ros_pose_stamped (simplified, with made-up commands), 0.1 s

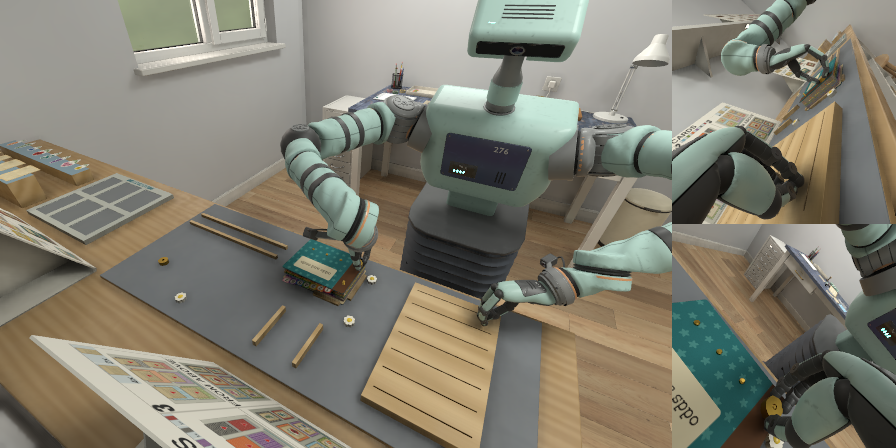R 476 -162 873, 0 0 -100, -100 -9 0, 11, tips 10 28 103, 20 54 105, 4 50 103. L 481 97 857, 24 -34 -91, -51 76 -41, 0, tips 12 -38 100, 21 -40 104, 3 -40 104. Base. Camera 957 35 1345, -72 -38 -58, -48 88 2
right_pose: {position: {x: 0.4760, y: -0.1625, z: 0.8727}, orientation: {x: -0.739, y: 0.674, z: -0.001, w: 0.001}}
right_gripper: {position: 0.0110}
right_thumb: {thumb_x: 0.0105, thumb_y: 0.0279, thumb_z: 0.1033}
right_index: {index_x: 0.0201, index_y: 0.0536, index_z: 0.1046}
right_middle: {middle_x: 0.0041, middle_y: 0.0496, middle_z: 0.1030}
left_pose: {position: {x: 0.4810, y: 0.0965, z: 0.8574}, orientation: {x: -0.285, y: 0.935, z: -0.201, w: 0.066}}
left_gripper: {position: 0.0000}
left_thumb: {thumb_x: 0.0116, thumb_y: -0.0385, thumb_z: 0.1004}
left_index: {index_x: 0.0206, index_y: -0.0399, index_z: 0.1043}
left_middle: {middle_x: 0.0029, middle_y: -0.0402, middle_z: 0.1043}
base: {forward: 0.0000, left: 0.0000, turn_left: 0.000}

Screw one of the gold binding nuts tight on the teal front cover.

right_pose: {position: {x: 0.4768, y: -0.1634, z: 0.8703}, orientation: {x: -0.723, y: 0.690, z: 0.002, w: 0.000}}
right_gripper: {position: 0.0000}
right_thumb: {thumb_x: 0.0194, thumb_y: 0.0467, thumb_z: 0.0963}
right_index: {index_x: 0.0180, index_y: 0.0422, index_z: 0.1014}
right_middle: {middle_x: 0.0043, middle_y: 0.0433, middle_z: 0.1000}
left_pose: {position: {x: 0.4811, y: 0.0963, z: 0.8541}, orientation: {x: -0.285, y: 0.936, z: -0.199, w: 0.063}}
left_thumb: {thumb_x: 0.0078, thumb_y: -0.0351, thumb_z: 0.1022}
left_index: {index_x: 0.0208, index_y: -0.0399, index_z: 0.1041}
left_middle: {middle_x: 0.0027, middle_y: -0.0407, middle_z: 0.1051}
